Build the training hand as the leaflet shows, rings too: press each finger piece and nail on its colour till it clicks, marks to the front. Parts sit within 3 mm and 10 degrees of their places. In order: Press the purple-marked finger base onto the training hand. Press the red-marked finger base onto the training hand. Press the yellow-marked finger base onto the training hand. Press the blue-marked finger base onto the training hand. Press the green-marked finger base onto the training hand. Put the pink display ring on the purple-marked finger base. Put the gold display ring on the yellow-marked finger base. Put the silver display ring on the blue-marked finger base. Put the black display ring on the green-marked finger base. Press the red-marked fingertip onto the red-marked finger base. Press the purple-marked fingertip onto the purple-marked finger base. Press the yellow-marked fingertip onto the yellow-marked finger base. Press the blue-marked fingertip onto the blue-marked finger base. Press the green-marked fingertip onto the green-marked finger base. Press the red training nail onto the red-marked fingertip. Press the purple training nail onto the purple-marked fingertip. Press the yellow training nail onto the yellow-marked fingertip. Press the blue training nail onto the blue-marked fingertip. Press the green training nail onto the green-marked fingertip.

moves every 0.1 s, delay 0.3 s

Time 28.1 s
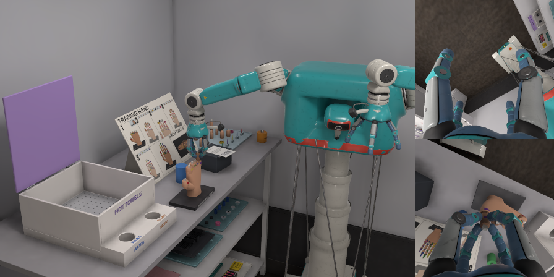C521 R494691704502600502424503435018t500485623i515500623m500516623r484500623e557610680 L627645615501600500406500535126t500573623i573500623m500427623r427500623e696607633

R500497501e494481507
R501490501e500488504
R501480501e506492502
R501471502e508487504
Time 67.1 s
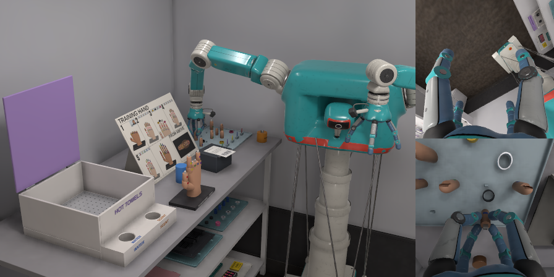C521 R490720840500600500406500466019t500484623i517500623m500517623r483500623e499615790 L627645615501600500406500535126t500573623i573500623m500427623r427500623e696606633

Rt500509495i485500492m500485491r514500492
Rt500515491i477500485m500477485r522500485
Rt500516490i476500484m500476484r524500484
R500495500
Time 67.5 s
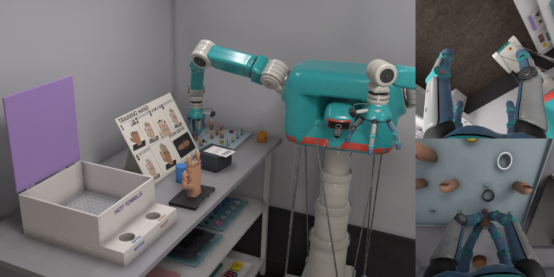C521 R490720840500600500406500466015t500486624i515500624m500515625r486500625e499614790 L627645615501600500406500535126t500573623i573500623m500427623r427500623e696606633

R500488500i477500485
R500479501
R501471501
R501463499
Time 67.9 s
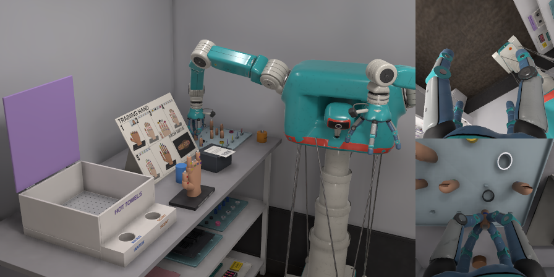C521 R490720840500600500406500466012t500488622i513500623m500513623r488500623e499614790 L627645615501600500406500535126t500573623i573500623m500427623r427500623e696606633

R501456497
R501452490
R500453480
R500459469e505467466
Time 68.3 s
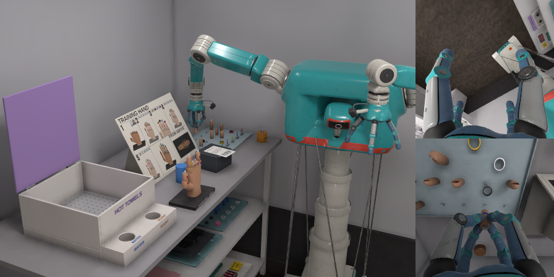C521 R490708840500600501406500466012t500488622i513500623m500513623r488500623e499607785 L627645615501600500406500535126t500573623i573500623m500427623r427500623e696606633

R501468460
R501478454
R501486450
R501490448
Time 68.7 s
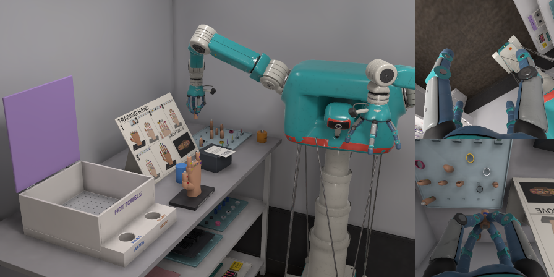C521 R490689832499600501406500466012t500488622i513500623m500513623r488500623e500594772 L627645615501600500406500535126t500573623i573500623m500427623r427500623e696606633

R501490448
R501490449
R500491448
R500491448500499499500e520488461
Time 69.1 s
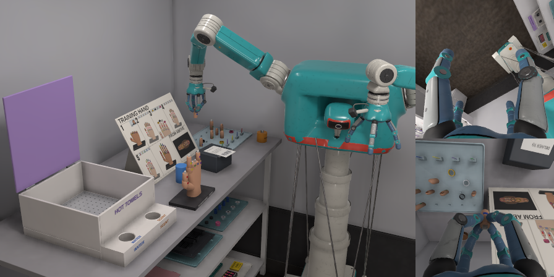C521 R490682810499600501406500466012t500488622i513500623m500513623r488500623e505583754 L627645615501600500406500535126t500573623i573500623m500427623r427500623e696606633

R501491449
R501491449
R501491449
R501491448
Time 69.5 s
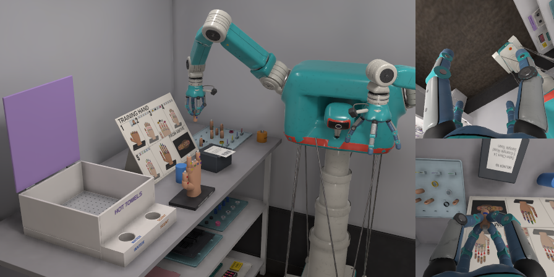C521 R490679789499600501406500466012t500488622i513500623m500513623r488500623e513576736 L627645615501600500406500535126t500573623i573500623m500427623r427500623e696606633

R501491448e531500465
R501490448e532501468
R501490448e533504469
R501491449e533507471
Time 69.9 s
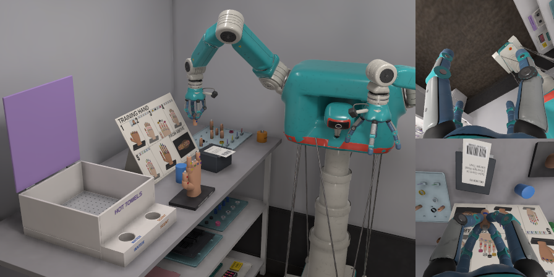C521 R491675764500600501406500465012t500488622i513500623m500513623r488500623e525575718 L627645615501600500406500535126t500573623i573500623m500427623r427500623e696606633

R501491449e531508475
R501490449e530509478
R501491448e528510480
R501491449e525511483
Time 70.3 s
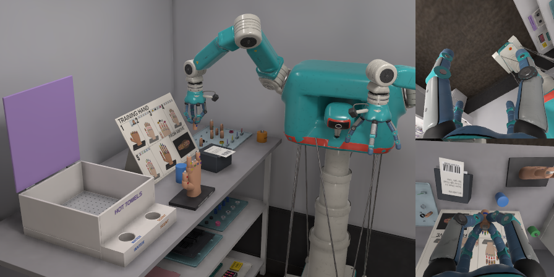C521 R491672743499600501406500465012t500488622i513500623m500513623r488500623e540577704 L627645615501600500406500535126t500573623i573500623m500427623r427500623e696606633

R501490448e523512485
R501497452e518518484
R501510459500500499500
R501520472e503525485
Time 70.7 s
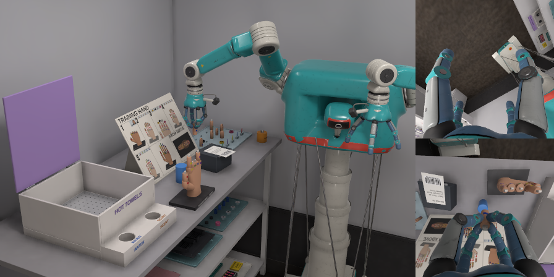C521 R491668720499600501406500465012t500488622i513500623m500513623r488500623e553581695 L627645615501600500406500535126t500573623i573500623m500427623r427500623e696606633

R500526487499500500500e500528485
R500524498e496523489
R500517502e497517492
R501510502e499511495
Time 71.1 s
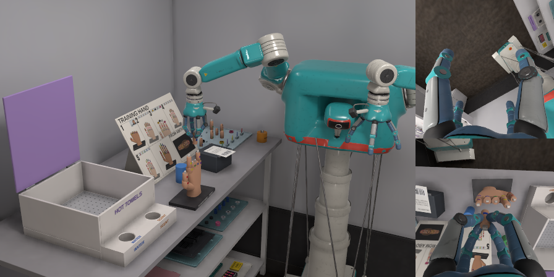C521 R491672699500600502406501466012t500488622i513500623m500513623r488500623e559591688 L627645615501600500406500535126t500573623i573500623m500427623r427500623e696606633

hold
hold
R500498501
hold
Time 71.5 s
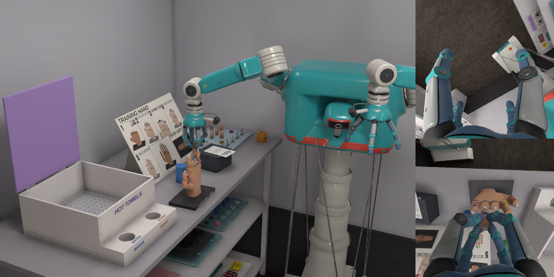C521 R491680699500600501406500466012t500488622i513500623m500513623r488500623e558599684 L627645615501600500406500535126t500573623i573500623m500427623r427500623e696606633

hold
hold
R500499501500498500500
R500501501500496500500e500505498
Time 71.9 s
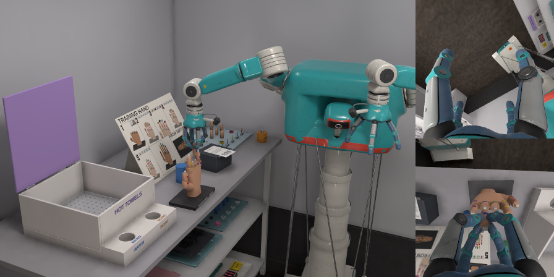C521 R491680699500600501406500466012t500488622i513500623m500513623r488500623e558599684 L627645615501600500406500535126t500573623i573500623m500427623r427500623e696606633

R501503501500494500500e501508497
R501503501500494500500
R500502501500494500500
R500502501500494500500e499505498
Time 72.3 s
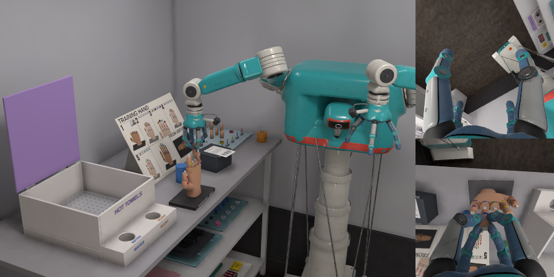C521 R491681699500600501407500463012t500488622i513500623m500513623r488500623e558600683 L627645615501600500406500535126t500573623i573500623m500427623r427500623e696606633

R500503501500495501500
R500503501
R501504501
R501504501
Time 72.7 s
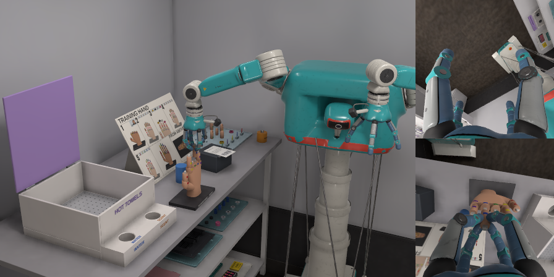C521 R491682699500600501411500454012t500488622i513500623m500513623r488500623e558602683 L627645615501600500406500535126t500573623i573500623m500427623r427500623e696606633

R500504501
R500504501
R500504501
R500504501
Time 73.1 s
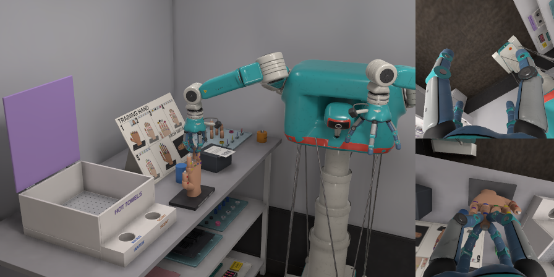C521 R491685699499600501412500453012t500488622i513500623m500513623r488500623e558603682 L627645615501600500406500535126t500573623i573500623m500427623r427500623e696606633

R500503501i477499486m501477485r522499486
R500503501
R500504501e499507498
R500505501e500511497
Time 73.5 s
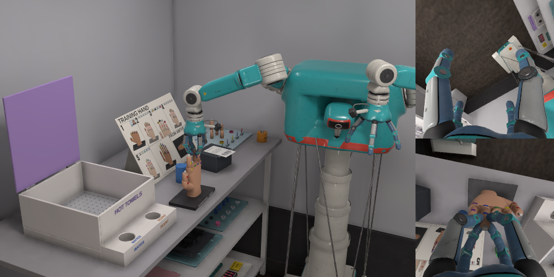C521 R491687699499600501412500452012t500488622i513500623m500513623r488500623e557605682 L627645615501600500406500535126t500573623i573500623m500427623r427500623e696606633

R500507501500500499500e501513496
R501508501e500514496
R500509501e499512497
R500510501
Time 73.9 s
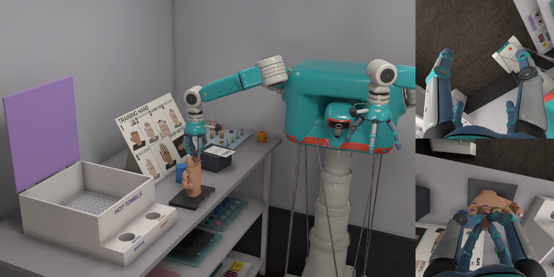C521 R491687699499600501412499452011t500488622i513500623m500513623r488500623e557606681 L628645615500600500406500535126t500573623i573500623m500427623r427500623e696606633

R499500500500500500500
R499500501
Ri477500485r523500485
hold
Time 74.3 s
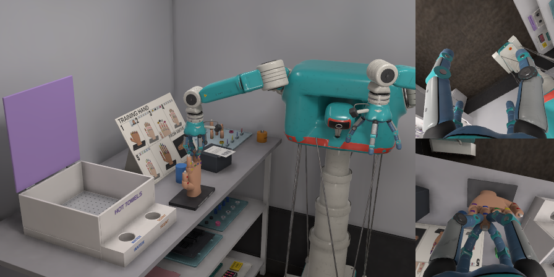C521 R491688699499600501412499452011t500488622i513500622m500513622r488500622e558609680 L628645615500600500406500535126t500573623i573500623m500427623r427500623e696606633

hold
hold
R500497501e500495501
R500494501e499490503
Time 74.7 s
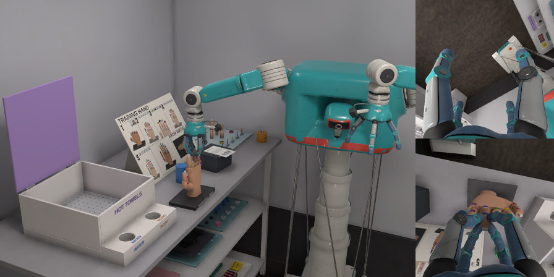C521 R491687699499600501412499452011t500488622i513500623m500513622r488500622e558609680 L627645615501600500406500535126t500573623i573500623m500427623r427500623e696606633

R500494501
R500494501500500500500
hold
hold
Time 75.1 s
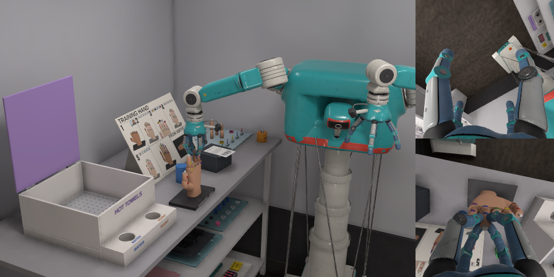C521 R491687699499600501412500452012t500488622i513500623m500513623r488500623e558607681 L627645615501600501406500535126t500573623i573500623m500427623r427500623e696606633

R501498501
hold
hold
hold
R501498501
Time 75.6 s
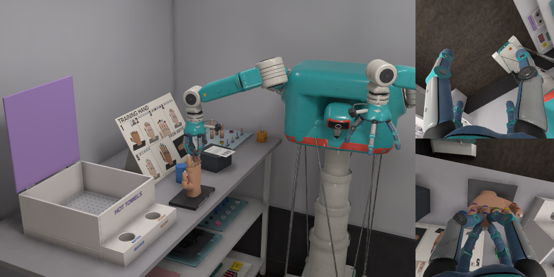C521 R491687699500600501412500452012t500487622i513500623m500513623r488500623e558607681 L627645615501600501406500535126t500573623i573500623m500427623r427500623e696606633

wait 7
Rt500512493i481500489m500481489r519500489
Rt500505497i492500496m500492496r508500496
Rt500499500i501500500m500501500r499500500
Rt500498500i502500500m500502500r498500500
Rt500497500i502500500m500502500r498500500
R500499501
Rt500499500
hold
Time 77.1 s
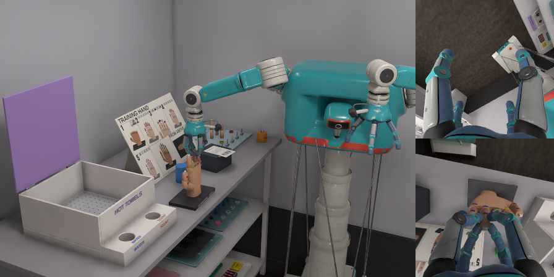C521 R491687699499600501412500452015t500486622i514500623m500514623r486500623e558607681 L627645615501600500406500535126t500573623i573500623m500427623r427500623e696606633

Rt500501500
Re497492503
Re494485506
R501497501e495483507
R500490501i501500500m500501500r498500500e500489504
R500480501t500499500e505493502
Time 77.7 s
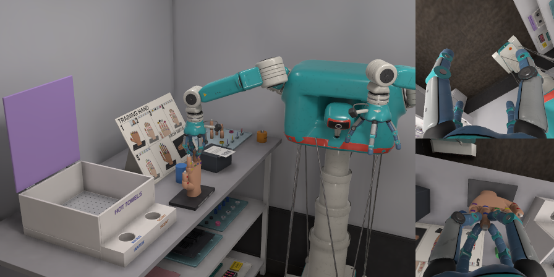C521 R491687699499600501412500452018t500485622i516500623m500516623r485500623e557606681 L627645615501600501406500535126t500573623i573500623m500427623r427500623e696606633

R500471501e506486505
R501465502i501500500m500501500e505472512
R501457505t500499501e505464517
R501451508500501500500t500499501m500501500r499500500e508467517
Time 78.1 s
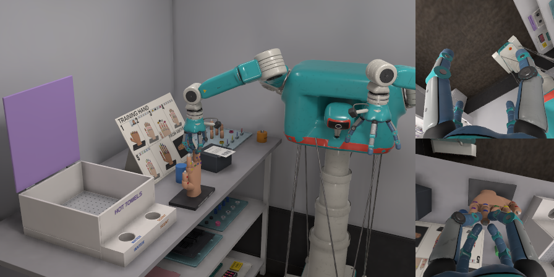C521 R491683699499600501412500452018t500485622i516500623m500516623r484500623e557600683 L627645615501600501406500535126t500573623i573500623m500427623r427500623e696606633

R501449515t500499501e509473516
R502452524500501500500t500499500e508476516
R503462536500501500500e504477517
R504473546500501500500e499479517
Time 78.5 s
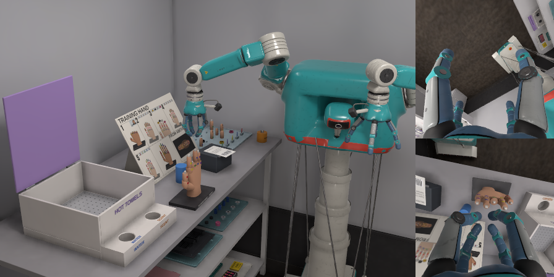C521 R491666700499600501412500453020t500483623i517500623m500517623r483500623e560587690 L627645615501600500406500535126t500573623i573500623m500427623r427500623e696606633

R504487551500501500500e493482516
R504499554e488484517
R504508554501501500500e482487517
R505512552501502500500e478489518
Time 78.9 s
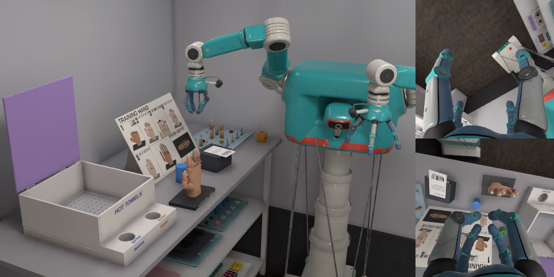C521 R493649714499600500411499454022t500482623i517500623m500518623r482500623e562577697 L627645615501600501406500535126t500573623i573500623m500427623r427500623e696606633

R505515552e474489520
R504517553500501500500e470490524
R504517552500501500500e468491528
R504517552500502500500e468493531
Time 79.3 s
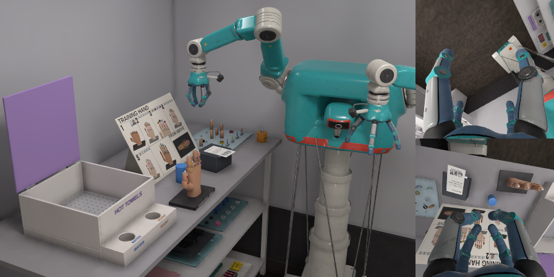C521 R494651735500600500411500455022t500482623i517500623m500518623r482500623e554570705 L627645615501600501406500535126t500573623i573500623m500427623r427500623e696606633

R505516552e468494535
R505516552e468496539
R504516552501501501500e469498542
R504517552501502501500e471501544
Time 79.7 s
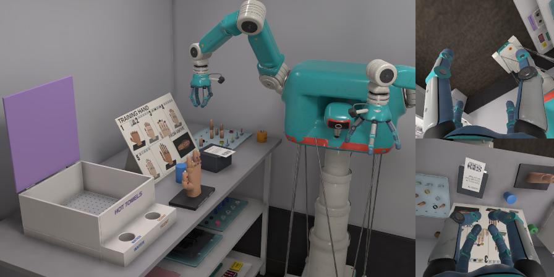C521 R496660760500600500410500457022t500482623i517500623m500518623r482500623e540566718 L627645615501600501406500535126t500573623i573500623m500427623r427500623e696606633

R504517551500502500500e473505546
R504517552e475508547
R505517552500501500500e475514542
R505517552501502500500e474520537
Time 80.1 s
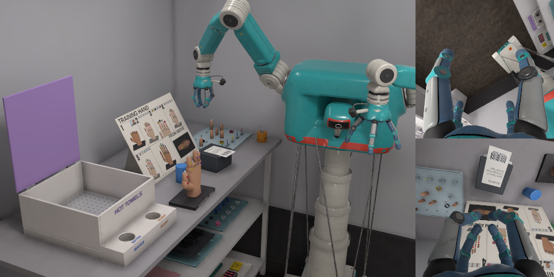C521 R498666780499600500409499459022t500482623i517500623m500518623r482500623e526565736 L627645615501600501406500535126t500573623i573500623m500427623r427500623e696606633

R504517551e474526534
R504517551500501501500e475530533
R504517552500502501500e478532535
R504517552e480536534
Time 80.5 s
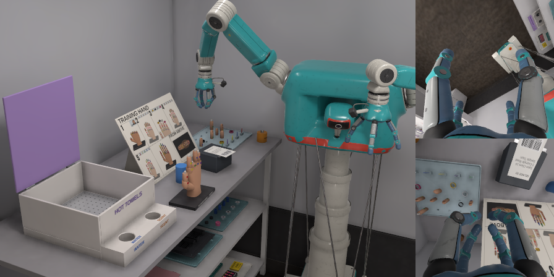C521 R501675806500600500408500461022t500482623i517500623m500518623r482500623e515571755 L627645615501600501406500535126t500573623i573500623m500427623r427500623e696606633

R505517552e483539534
R505516551500501500500
R505517551
R505518551500501500500
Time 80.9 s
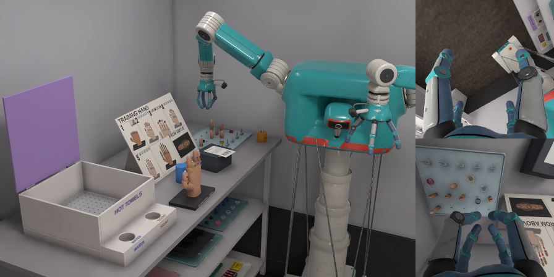C521 R502683828500600500407500463022t500482623i517500623m500518623r482500623e504585771 L627645615501600500406500535126t500573623i573500623m500427623r427500623e696606633

R504517551501501500500
R504517551501502501500
R504518549
R505520545
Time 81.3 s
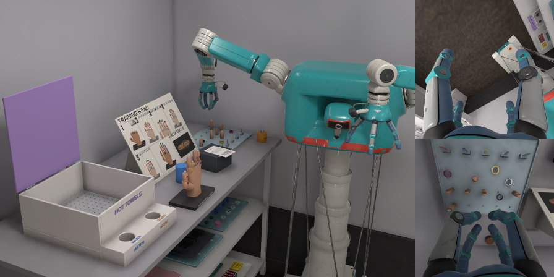C521 R504691851500600499407500464022t500482623i517500623m500518623r482500623e500604786 L627645615501600501406500535126t500573623i573500623m500427623r427500623e696606633

R503522533
R502524521
R500520510
R500514504
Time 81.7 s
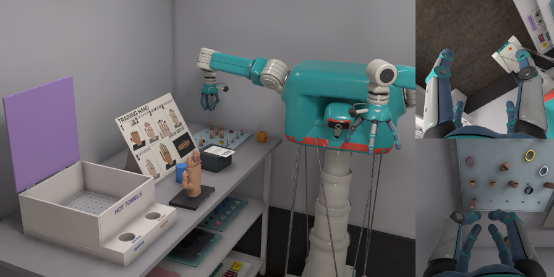C521 R506699872500600499406500465022t500482623i517500623m500518623r482500623e505625802 L627645615501600501406500535126t500573623i573500623m500427623r427500623e696606633

R500507501500501500500
R500502500
R500499500500500500500
hold
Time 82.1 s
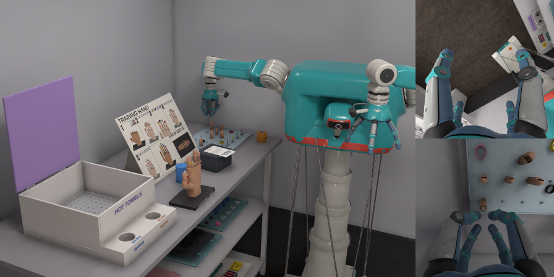C521 R507708878500600500406500465022t500482623i517500623m500518623r482500623e510634808 L627645615501600500406500535126t500573623i573500623m500427623r427500623e696606633

hold
R504506500500497500500t500497500i504500500m500503500r497500500
R507514500501495500500
R506519500501496500500i503500500m500503500
R502520500500497500500
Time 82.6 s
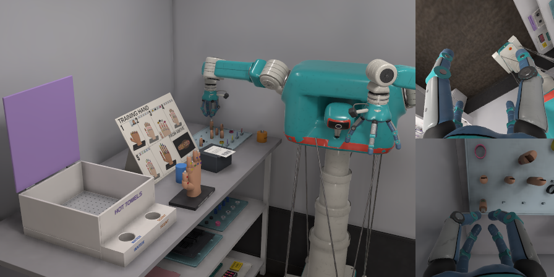C521 R507709878500600500406500466022t500482623i517500623m500518623r482500623e511634808 L627645615501600500406500535126t500573623i573500623m500427623r427500623e696606633

R500517500
R500511500
R500505500
hold
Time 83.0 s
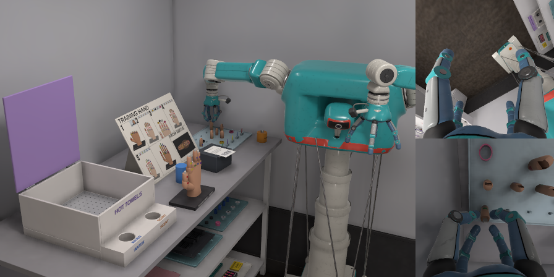C521 R509716878500600500408500460027t500479623i521500623m500520623r480500623e512638809 L627645615501600500406500535126t500573623i573500623m500427623r427500623e696606633

hold
hold
hold
Rt500505500i495500500m500495500r505500500
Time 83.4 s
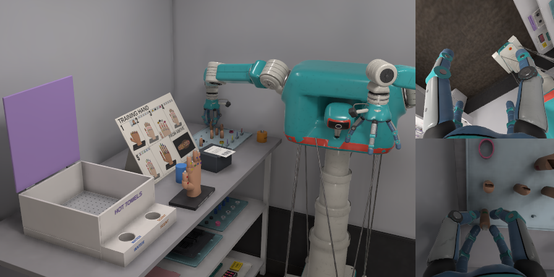C521 R509720878500600500408500460028t500479623i521500623m500521623r479500623e513640810 L627645615501600500406500535126t500573623i573500623m500427623r427500623e696606633

hold
Rt500505500i495500500m500495500r505500500
Rt500505500i495500500m500494500r505500500
Rt500505500i495500500m500495500r505500500
Rt500505500i495500500m500494500r505500500
Rt500501499i498500499m500498499r502500499
